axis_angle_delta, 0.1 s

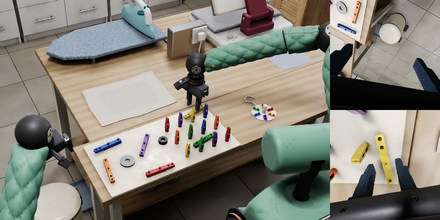R 773 -61 61, 0 0 -100, 94 34 0, 36. L 454 567 295, 37 -16 -91, -23 94 -26, 110. Base. Camera -440 630 1214, 69 -32 -65, -40 -92 3

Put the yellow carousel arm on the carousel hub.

right position: 0.0 0.1 -0.5
left position: 0.0 0.0 0.0
base: 0.0 0.0 0.0
